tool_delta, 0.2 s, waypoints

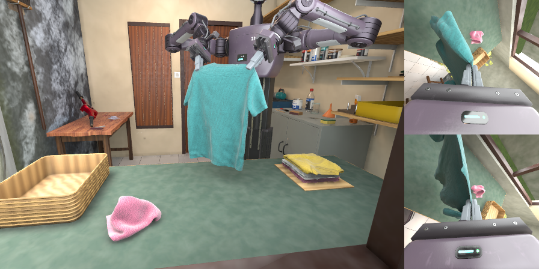R -16 -36 919, -6 75 -66, -59 -56 -59, 2. L 172 -36 773, -62 75 -23, -41 -56 -72, 3. Base. Camera 453, 0 27 96, 100 0 0

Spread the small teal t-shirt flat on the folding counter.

R499500500500500500498 L499500500500500500502 B490528473
